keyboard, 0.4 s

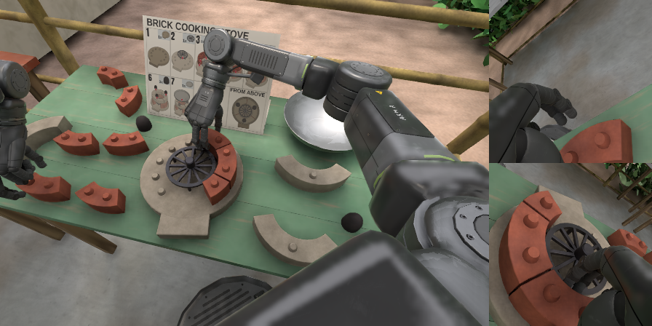R -78 466 411, 1 100 0, -49 0 -87, 45, tips 15 15 125, 23 74 126, 7 75 125, -10 43 56, -22 41 51. L -490 462 271, 0 100 0, 16 0 99, 64, tips 15 -7 124, 24 -86 126, 7 -86 125, -10 -40 66, -22 -39 60. Base. Head -29 52. Camera 1342, 3 82 57, 100 -3 0

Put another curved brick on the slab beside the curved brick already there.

R> r3 z6 thumb 0 -14 2 index 0 9 1 middle 0 9 1 L> f28 s1 x13 thumb 0 -5 0 index 0 6 0 middle 0 7 0
